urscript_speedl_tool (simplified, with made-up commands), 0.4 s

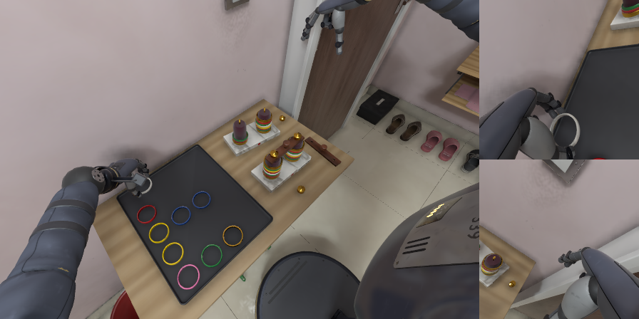R 226 321 630, 0 100 0, -65 0 76, 96, tips 15 -12 123, 24 105 124, 6 106 125, -10 40 66, -22 39 60. L -323 580 323, 1 100 1, 4 1 -100, 53, tips 15 -11 125, 24 -78 126, 6 -79 125, -10 -40 60, -21 -40 55. Base. Camera 645, -3 82 57, 100 3 0

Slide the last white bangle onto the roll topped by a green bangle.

right: speedl(in_tool([0.000, 0.000, 0.000, 0.00, 0.00, 0.00]), a=5)
right: rq_move(0)
right: set_thumb([0.000, 0.000, 0.000])
right: set_index([0.000, 0.000, 0.000])
right: set_middle([0.000, 0.000, 0.000])
right: set_ring([0.000, 0.000, 0.000])
right: set_little([0.000, 0.000, 0.000])
left: speedl(in_tool([0.193, -0.118, -0.074, 0.01, 0.04, -0.15]), a=5)
left: rq_move(153)
left: set_thumb([0.000, 0.000, 0.000])
left: set_index([0.000, 0.000, 0.000])
left: set_middle([0.000, 0.000, 0.000])
left: set_ring([-0.002, -0.003, -0.001])
left: set_little([0.000, 0.000, 0.000])
set_base([0.000, 0.000, 0.000])
